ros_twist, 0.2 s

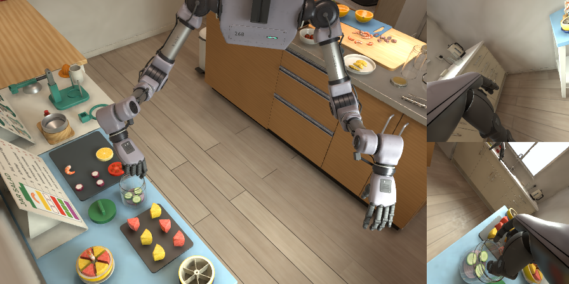R 544 -364 131, 16 -6 -98, 50 86 3, 24, tips 14 20 124, 23 73 125, 5 44 74, -11 40 66, -27 38 59. L 593 425 175, 0 0 -100, -100 0 0, 96, tips 15 12 123, 26 -105 124, 5 -106 125, -16 -106 122, -40 -102 103. Base. Camera 1335 -2 1144, -70 -8 -71, -15 99 4

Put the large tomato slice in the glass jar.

right_twist: {linear: {x: -0.053, y: -0.077, z: 0.050}, angular: {x: 0.04, y: 0.10, z: 0.00}}
right_gripper: {position: 0.037}
right_thumb: {thumb_x: 0.000, thumb_y: -0.037, thumb_z: 0.000}
right_index: {index_x: 0.003, index_y: 0.034, index_z: 0.000}
right_middle: {middle_x: 0.000, middle_y: 0.000, middle_z: 0.000}
right_ring: {ring_x: 0.000, ring_y: 0.000, ring_z: 0.000}
right_little: {little_x: 0.000, little_y: 0.000, little_z: 0.000}
left_twist: {linear: {x: 0.000, y: 0.000, z: 0.000}, angular: {x: 0.00, y: 0.00, z: 0.00}}
left_gripper: {position: 0.096}
left_thumb: {thumb_x: 0.000, thumb_y: 0.000, thumb_z: 0.000}
left_index: {index_x: 0.000, index_y: 0.000, index_z: 0.000}
left_middle: {middle_x: 0.000, middle_y: 0.000, middle_z: 0.000}
left_ring: {ring_x: 0.000, ring_y: 0.000, ring_z: 0.000}
left_little: {little_x: 0.000, little_y: 0.000, little_z: 0.000}
cmd_vel: {linear: {x: 0.000, y: 0.000}, angular: {z: 0.00}}
